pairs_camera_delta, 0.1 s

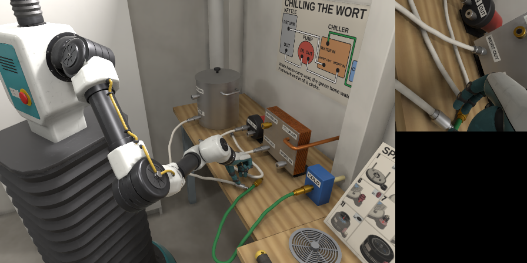R 155 168 1022, 32 86 39, 50 -51 70, 27, tips 15 26 124, 23 68 125, 6 69 125, -10 40 66, -21 39 60. Base. Camera 726, -5 -86 -51

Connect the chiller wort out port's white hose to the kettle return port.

position x=-2 y=+17 z=+17 rotation rx=+0.0 ry=-0.9 rz=-0.5 grip=+1 thumb thumb_x=+0 thumb_y=+0 thumb_z=+0 index index_x=+0 index_y=+0 index_z=+0 middle middle_x=+0 middle_y=-1 middle_z=-1 ring ring_x=+0 ring_y=+0 ring_z=+0 little little_x=+0 little_y=+0 little_z=+0 | base forward=+0 left=+0 turn_left=+0.0
